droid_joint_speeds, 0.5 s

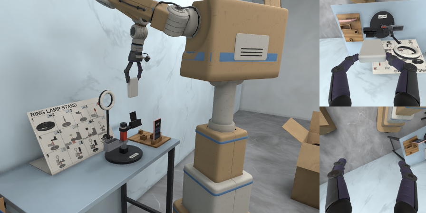R joints -25 146 46 99 -84 49 47, 352 -338 608, 1 1 -100, 0 100 1, 126, tips 0 -74 146, 0 74 147. L joints 124 49 -125 134 -72 1 109, 327 332 399, 15 8 -99, -49 87 0, 58, tips 0 36 145, 0 -38 146. Torso joints 706. Base. Camera -756 764 555, 85 -47 -25, -48 -88 3

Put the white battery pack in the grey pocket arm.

[0.00, 0.00, 0.00, -0.01, 0.00, 0.00, 0.00, 0.00, 0.000, 0.000, 0.000, 0.000, 0.000, 0.000, -0.12, 1.18, -0.30, -0.09, -0.09, -0.57, -1.17, 0.66, 0.000, 0.000, 0.000, 0.000, 0.000, 0.000, 0.000, 0.000, 0.000, 0.000]
